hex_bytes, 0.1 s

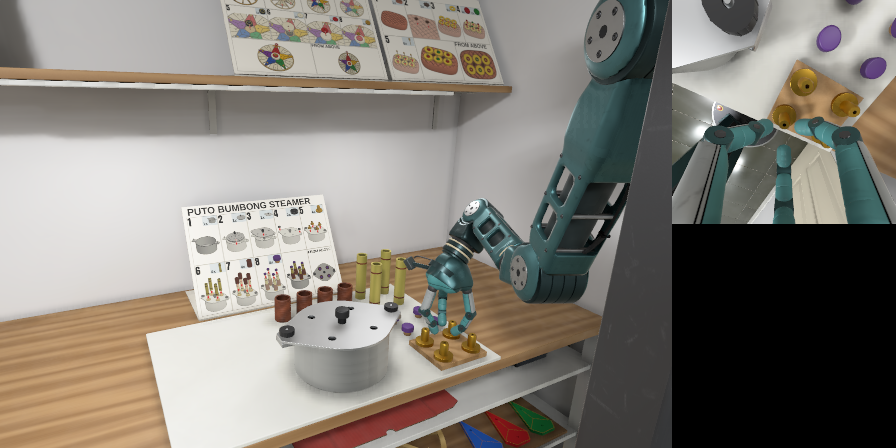R 243 475 865, -1 100 0, 91 1 42, 30, tips 0 -24 152, 20 12 152, -20 12 152. Base. Camera 573, 1 28 96, 100 -2 0

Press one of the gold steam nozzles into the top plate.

7F08068347ED8047C3CAD800800800800800800800800800800800800
